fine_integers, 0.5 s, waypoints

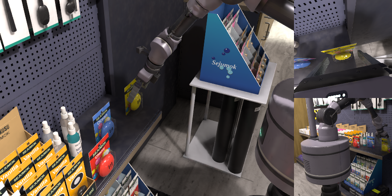R 674 -7 99, 43 0 -90, 0 -100 0, 110. Camera 192 845 749, 37 -73 -57, -89 -46 0
67423,-689,9853,-30624,43,-6964,11000

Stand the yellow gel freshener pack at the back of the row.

68092,-679,8782,-30601,45,-7070,11000
